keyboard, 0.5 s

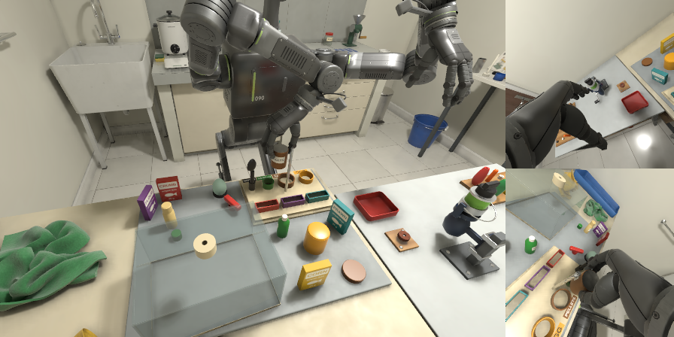R 87 394 556, -2 100 0, -94 -2 -34, 39, tips 16 19 124, 24 73 125, 6 73 125, -10 43 56, -22 42 51. L 445 224 586, 0 100 0, -31 0 95, 96, tips 15 12 123, 21 -106 124, 4 -106 125, -13 -107 122, -28 -104 102. Base. Camera 550, 2 64 77, 100 -2 0

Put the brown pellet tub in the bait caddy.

R> d28 f41 w5 e4 x14
